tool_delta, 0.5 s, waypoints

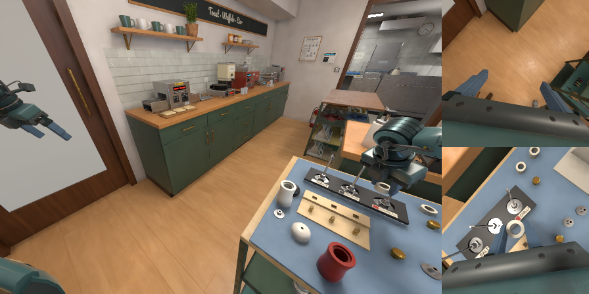R 496 329 324, 46 88 11, 25 -1 -97, 34. L -590 227 464, 8 92 38, 98 -1 -18, 110. Base. Camera 1311, 0 51 86, 100 0 0

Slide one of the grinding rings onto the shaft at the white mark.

R467354427517501470466 L500500501 B500500500
